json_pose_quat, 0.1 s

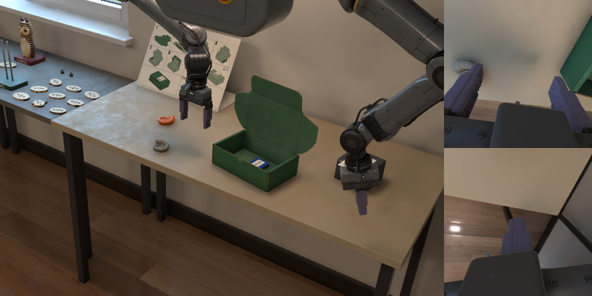R 109 -404 106, 0 -26 -97, 50 -84 22, 0. L 227 241 120, 0 0 -100, -4 -100 0, 88. Base. Camera -1133 -727 973, 73 46 -50, 55 -83 5
{"right": {"position": [0.109, -0.404, 0.106], "rotation": [0.124, 0.959, 0.254, -0.034], "gripper": 0.000}, "left": {"position": [0.227, 0.241, 0.120], "rotation": [0.001, -1.000, 0.018, -0.001], "gripper": 0.088}, "base": [0.000, 0.000, 0.000]}

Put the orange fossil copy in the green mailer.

{"right": {"position": [0.110, -0.404, 0.106], "rotation": [0.125, 0.958, 0.254, -0.035]}, "left": {"position": [0.245, 0.302, 0.113], "rotation": [0.001, -1.000, 0.023, -0.001]}}
